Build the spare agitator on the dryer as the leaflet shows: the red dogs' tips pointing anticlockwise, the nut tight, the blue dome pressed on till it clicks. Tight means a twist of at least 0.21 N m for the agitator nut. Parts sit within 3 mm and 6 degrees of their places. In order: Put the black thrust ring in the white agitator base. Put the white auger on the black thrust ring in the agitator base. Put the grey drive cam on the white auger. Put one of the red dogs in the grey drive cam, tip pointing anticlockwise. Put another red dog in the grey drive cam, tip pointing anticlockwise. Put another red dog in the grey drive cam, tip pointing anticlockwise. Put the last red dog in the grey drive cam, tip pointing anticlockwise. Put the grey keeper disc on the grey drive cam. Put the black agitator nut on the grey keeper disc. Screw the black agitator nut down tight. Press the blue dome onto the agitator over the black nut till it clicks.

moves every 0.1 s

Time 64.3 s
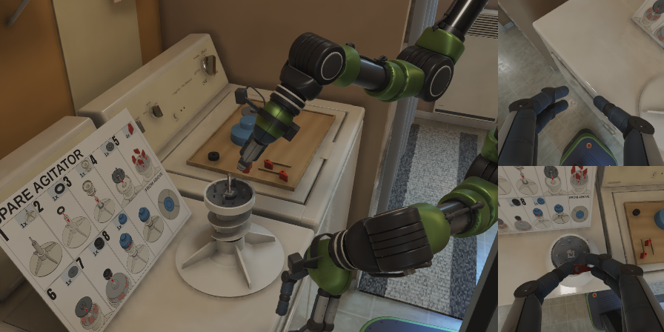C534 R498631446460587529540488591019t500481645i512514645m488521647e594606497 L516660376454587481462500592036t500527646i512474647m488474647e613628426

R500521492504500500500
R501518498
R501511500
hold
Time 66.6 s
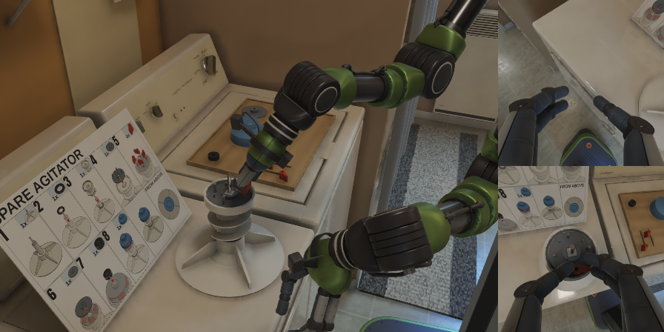C534 R497641445466587537549483585019t500481645i512513645m488521647e592603493 L516660376454587481462500592036t500527646i512474647m488474647e613628426

R501506501500501500500
R501506500
R502506500
R502506501
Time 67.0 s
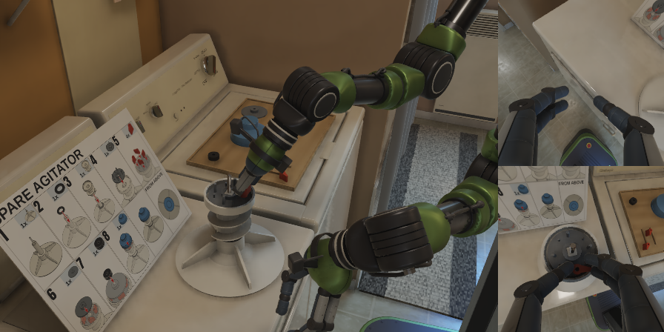C534 R497643444466587537550483585019t500481645i512513645m488521646e592603492 L516660376454587481462500592036t500527646i512474647m488474647e613628426

R501505501500501500500
R501503501
hold
hold
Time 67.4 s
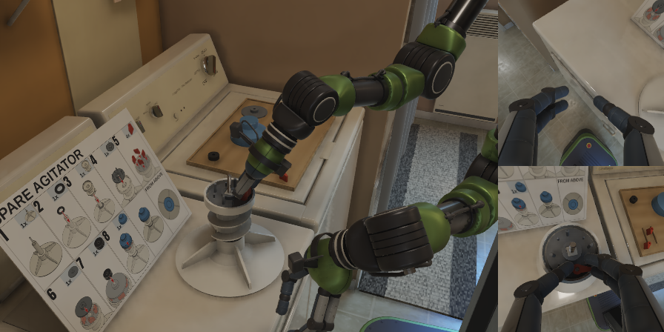C534 R497645444467587538551483584019t500481645i512513645m488521646e592603492 L516660376454587481462500592036t500527646i512474647m488474647e613628426

hold
Rt500503499m500495498
Rt500499500m500499500
Rt500498500i500502500m500501500
Rt500497500i500503500m500502500
